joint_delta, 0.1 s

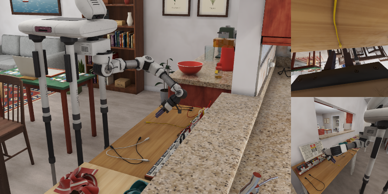R joints -71 89 115 95 -117 -98 -42, 551 164 783, -66 -25 -71, 36 -93 0, 24. Torso joints 637. Base. Camera 1321 -1523 1564, -43 84 -33, 89 45 -1

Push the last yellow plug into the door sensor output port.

R493497504513505507495500 B500500500
